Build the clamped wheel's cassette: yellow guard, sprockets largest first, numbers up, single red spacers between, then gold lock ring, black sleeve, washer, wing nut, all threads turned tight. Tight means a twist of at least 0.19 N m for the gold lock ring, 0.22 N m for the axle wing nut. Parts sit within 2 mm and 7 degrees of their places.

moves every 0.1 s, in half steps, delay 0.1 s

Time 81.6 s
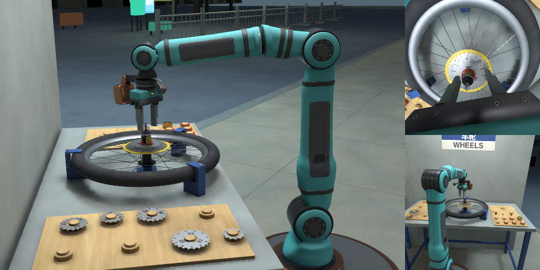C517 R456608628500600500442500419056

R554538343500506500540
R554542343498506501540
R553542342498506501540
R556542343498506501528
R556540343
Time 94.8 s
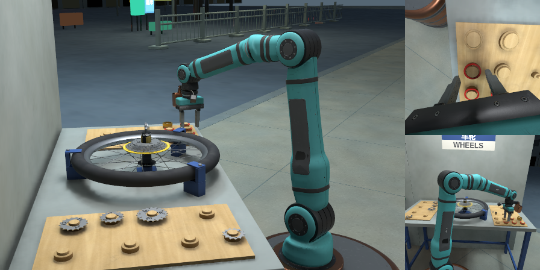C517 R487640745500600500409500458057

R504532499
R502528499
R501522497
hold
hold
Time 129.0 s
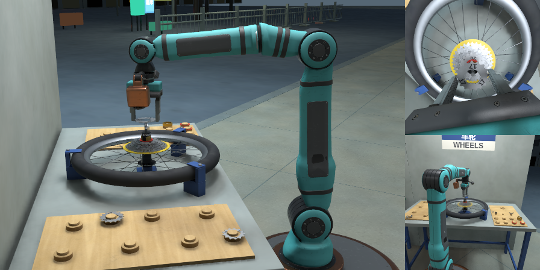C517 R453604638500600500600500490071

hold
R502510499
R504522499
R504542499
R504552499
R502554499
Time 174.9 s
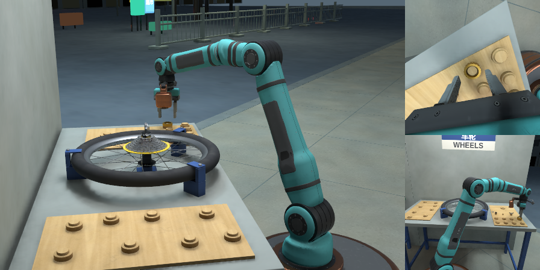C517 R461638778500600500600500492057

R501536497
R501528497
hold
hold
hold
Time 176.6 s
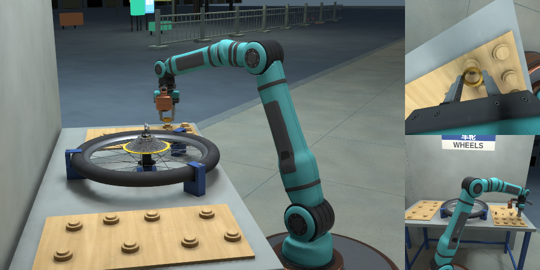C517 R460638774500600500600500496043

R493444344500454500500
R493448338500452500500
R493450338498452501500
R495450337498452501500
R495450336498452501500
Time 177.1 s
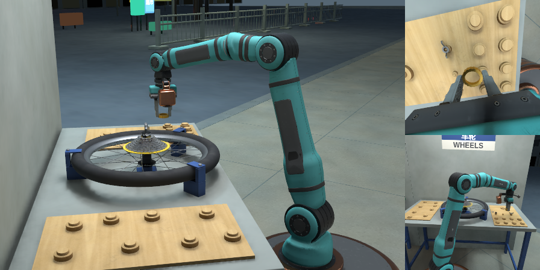C517 R459627744500600501597500526043

R495448336498452501500
R495448336500452500500
R495448336500452500500
R493450336497452499500
R493450336497452499500
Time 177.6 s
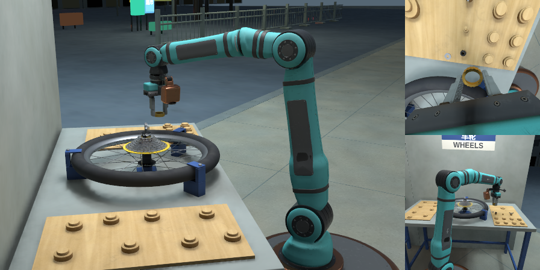C517 R457617712500600501583500555043

R493450336497452499500
R495450336498452501500
R494450334498452501500
R494450334498452501500
R492450334498452501500
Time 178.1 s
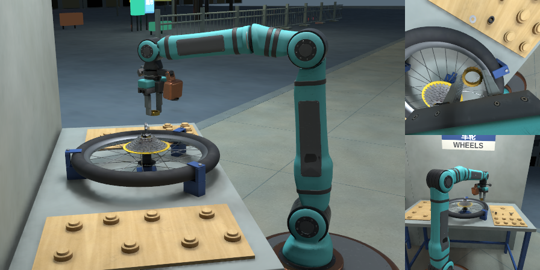C517 R455608680500600500561500579043

R493456336498454501500
R493470344498456501500
R496488358498460501500
R495502388500468500500
R497510419500476500500
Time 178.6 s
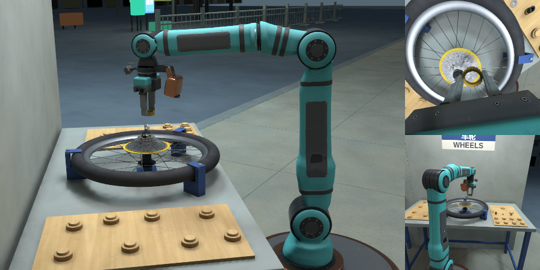C517 R454601649500600500533500594043

R497508453
R501504477
R502500493498498501500
hold
R502498499
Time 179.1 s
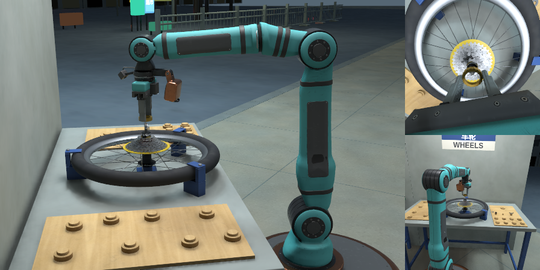C517 R453603638500600500523500597043

hold
hold
R502506499
R502518499
R502536499
R504550499
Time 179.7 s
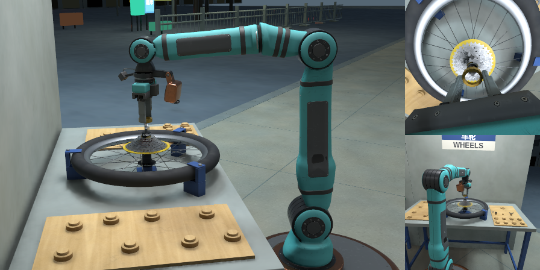C517 R453605638500600500523500597043

R504550499
R504542499
R502532499
R502526499
R502518499
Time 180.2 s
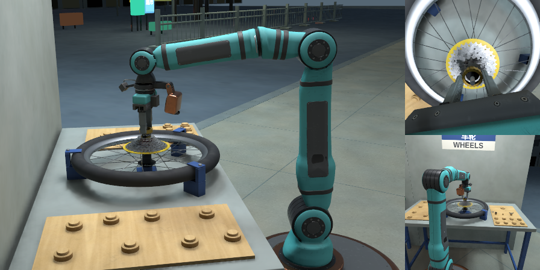C517 R453614638500600500523500597043

R502512499
hold
hold
hold
R502500499500542500500
R502500499500586500500
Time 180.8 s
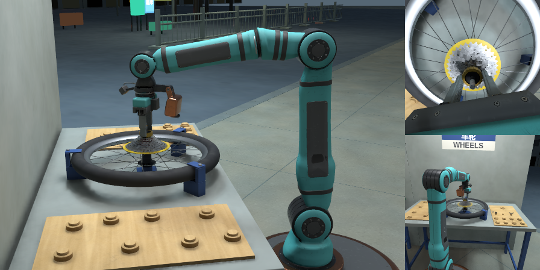C517 R453616638500600500523500597043

R502500499500622500500
R502500499500638500500
R502500499500642500500
R502500499500644500500
R502500499500644500500
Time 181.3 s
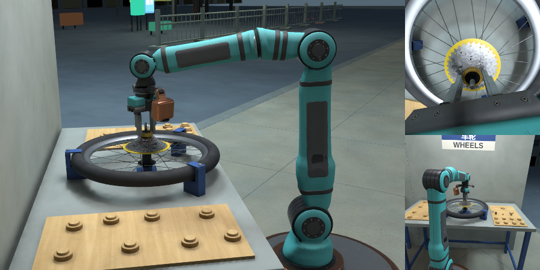C517 R453616638500600500582500557043

R502500499500644500500
R502500499500644500500
R502500499500644500500
R502500499500644500500
R502500499500644500500
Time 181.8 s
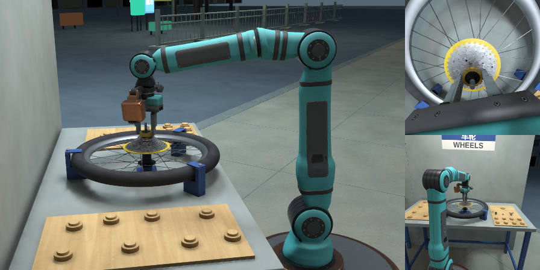C517 R453616638500600500593500463043

R502500499500644500500
R502500499500644500500
R504500499500644500500
R504500499500644500500
R504500499500644500500
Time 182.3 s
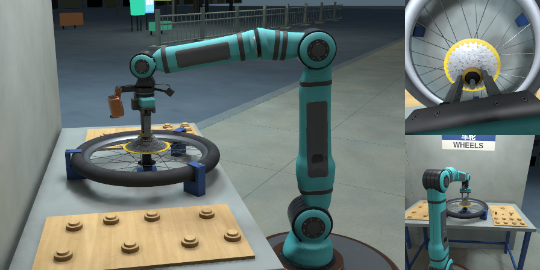C517 R453616638500600500521500402043

R504500499500644500500
R504500499500644500500
R504500499500644500500
R504500499500644500500
R504500499500644500500
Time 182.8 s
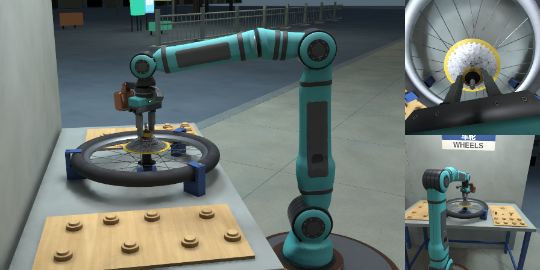C517 R453616638500600500431500428043

R504500499500644500500
R504500499500644500500
R502500499500644500500
R502500499500644500500
R501500497500644500500
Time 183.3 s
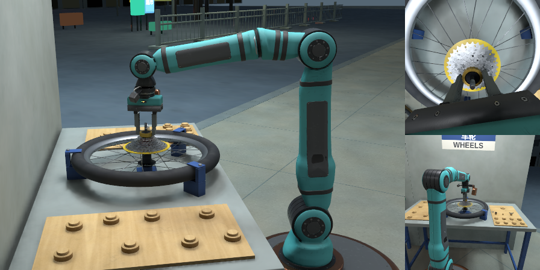C517 R453616638500600500402500518043

R501500497500644500500
R501500497500642500500
R502500499500636500500
R502500499500600500500
R502500499500558500500
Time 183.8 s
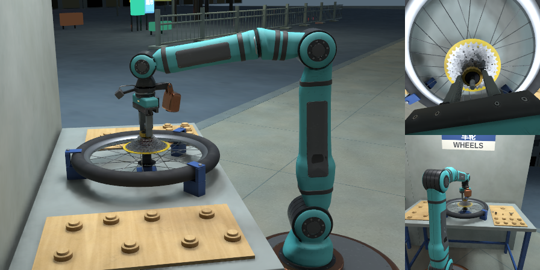C517 R453616638500600500459500591043

hold
hold
hold
hold
R502500499500498500510
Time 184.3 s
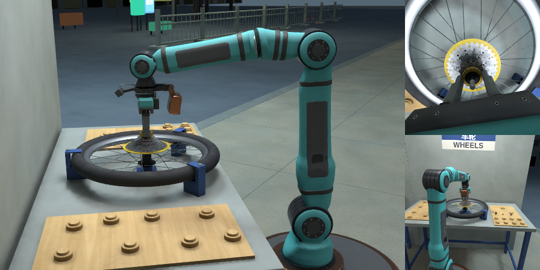C517 R453616638500600500483500599043

R502500499500490500509
R502500499500452500500
R502498499500408500500
R504496499500374500500
R502498499500358500500
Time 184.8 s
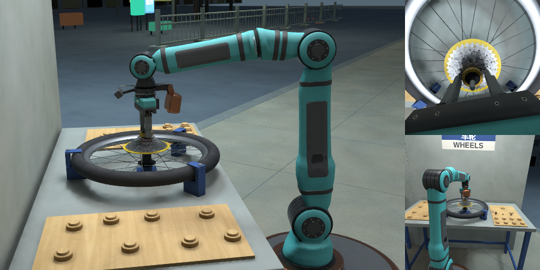C517 R453616638500600500455500589052

R502498499500354500500
R502498499500352500500
R502498499500350500500
R502496499500350500500
R502496499500350500500
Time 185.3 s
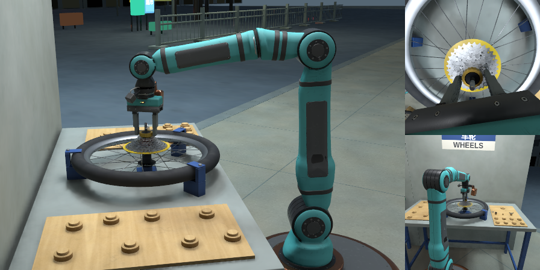C517 R453616638500600500400500510052

R502496499500352500500
R504498499498352501500
R504498499498350501500
R502498499498350501500
R502498499500350500500
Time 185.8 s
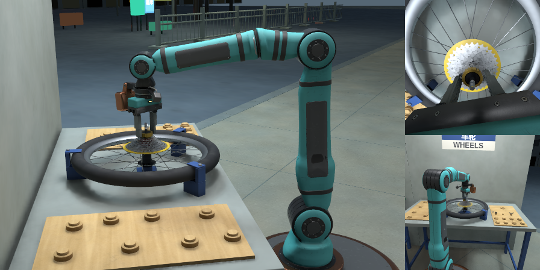C517 R453616638501600500440500420052

R502498499500352500500
R502498499500352500500
R502498499498352501500
R502498499498350501500
R502498499498350501500
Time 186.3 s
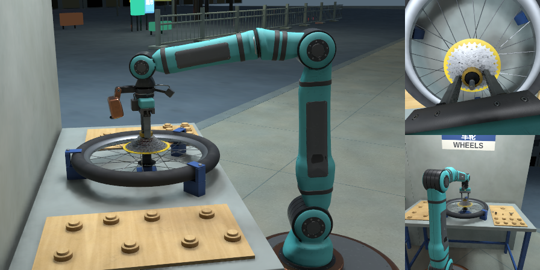C517 R453616638500600500537500407052

R502496499500350500500
R502496499500350500500
R502496499500352500500
R503498501500352500500
R503498501500352500500
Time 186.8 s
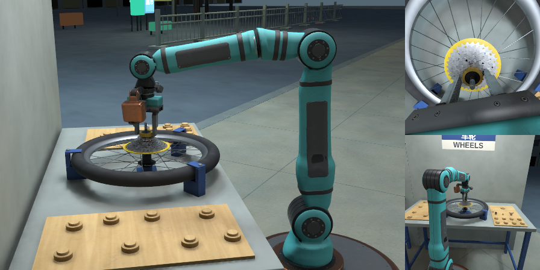C517 R453616638500600500599500484052

R502498499500350500500
R502498499499350498500
R502498499499350498500
R502498499500358500500
R502498499500396500500
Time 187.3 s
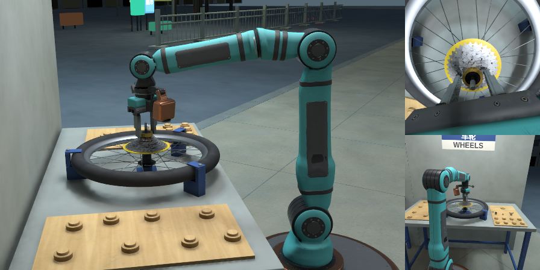C517 R453616638500600500565500576052

R504498499500442500482
hold
R502498499500504500500
R502498499500548500500
R502498499500592500500
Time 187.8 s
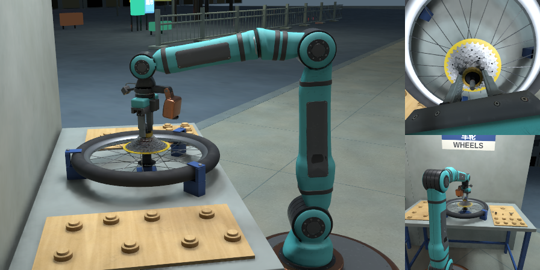C517 R453616638500600500537500593043

R502498499500626500500
R502498499500642500500
R502498499500648500500
R502498499500650500500
R502498499500650500500
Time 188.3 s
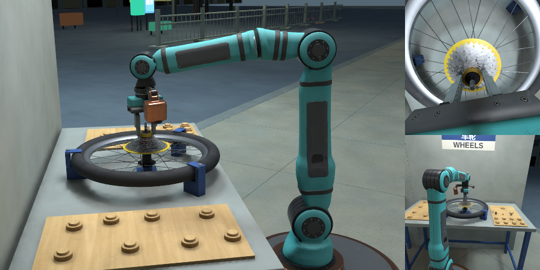C517 R453616638500600500595500532043

R502498499500648500500
R502498499500648500500
R502498499500650500500
R502498499500650500500
R502498499500650500500
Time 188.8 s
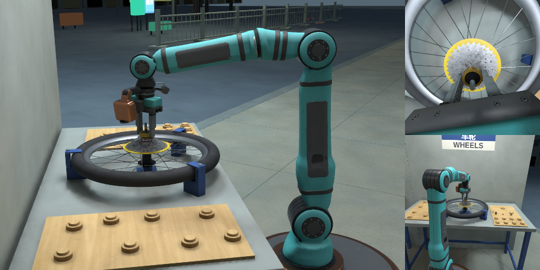C517 R453616638500600500577500436043

R502498499500650500500
R502498499500650500500
R502498499500650500500
R502498499500648500500
R502498499500648500500
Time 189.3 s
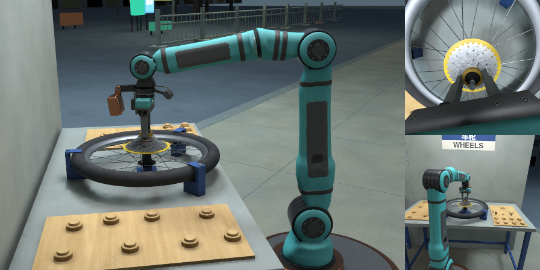C517 R453616638500600500484500401043

R502498499500648500500
R502498499500650500500
R502498499500650500500
R502498499500650500500
R501498497500650500500
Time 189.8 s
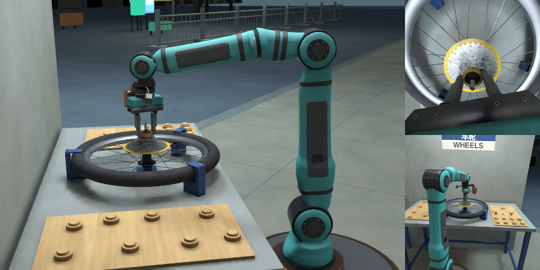C517 R453616638500600500408500462043

R501498497500650500500
R501498497500650500500
R501498497500650500500
R502498499500650500500
R502498499500648500500
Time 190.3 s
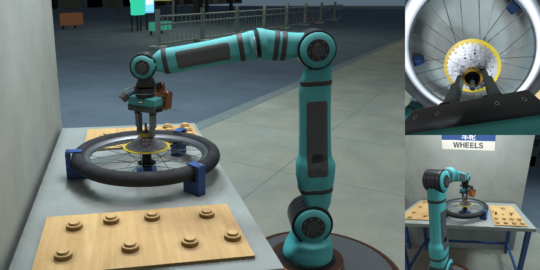C517 R453616638500600500420500560043

R502498499500642500500
R502498499500604500500
hold
R502498499500524500500
hold
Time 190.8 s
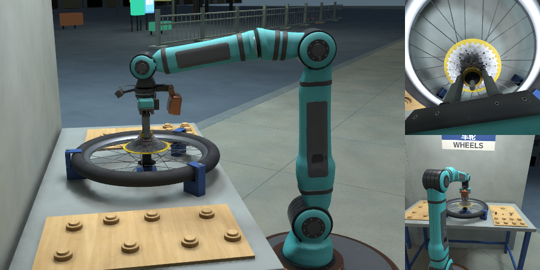C517 R453617638500600500482500598043

hold
hold
R501498497500498500510
R501498497500490500509
R502498499500450500500
